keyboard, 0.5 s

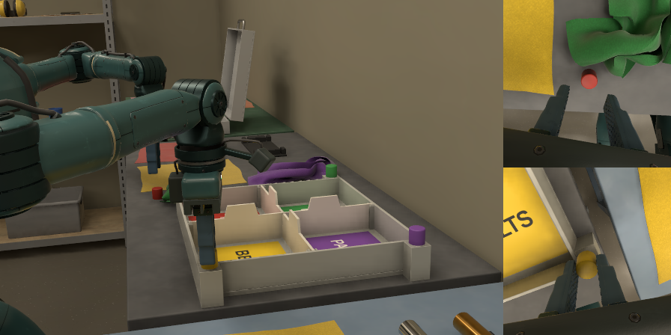R -73 322 781, 1 100 0, 2 0 -100, 23. L -228 325 1293, -1 100 -1, 2 0 -100, 42. Base. Camera 401, -1 25 97, 100 4 0

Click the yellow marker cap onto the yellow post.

R> r10 s1 x22
